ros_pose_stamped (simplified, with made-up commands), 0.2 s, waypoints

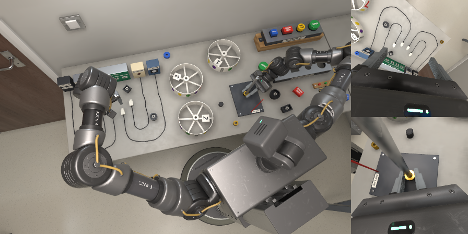R 356 -285 28, 0 71 -71, 100 1 0, 25. L 520 365 345, 0 0 -100, 0 100 0, 110. Base. Camera 120 289 1269, 24 -14 -96, -51 -86 0
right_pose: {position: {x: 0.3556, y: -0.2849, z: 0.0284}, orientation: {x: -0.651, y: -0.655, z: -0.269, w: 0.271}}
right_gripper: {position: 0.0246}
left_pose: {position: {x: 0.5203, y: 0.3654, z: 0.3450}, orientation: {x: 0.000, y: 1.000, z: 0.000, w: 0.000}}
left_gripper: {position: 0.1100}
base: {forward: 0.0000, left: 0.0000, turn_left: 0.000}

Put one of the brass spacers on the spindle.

right_pose: {position: {x: 0.3557, y: -0.2848, z: 0.0278}, orientation: {x: -0.652, y: -0.655, z: -0.269, w: 0.272}}
right_gripper: {position: 0.0386}
left_pose: {position: {x: 0.5205, y: 0.3653, z: 0.3448}, orientation: {x: 0.000, y: 1.000, z: 0.000, w: 0.000}}
base: {forward: 0.0001, left: 0.0000, turn_left: 0.000}
